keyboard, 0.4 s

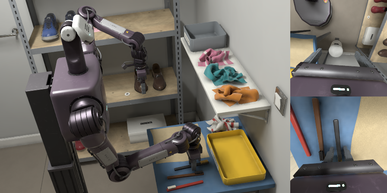R 114 1195 1129, 1 100 0, -19 0 98, 31. L -108 1026 1586, 0 100 0, -12 0 99, 110. Base. Camera 1207, -5 57 82, 100 9 0

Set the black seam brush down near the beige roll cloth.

R> d1 r2 w1 x4
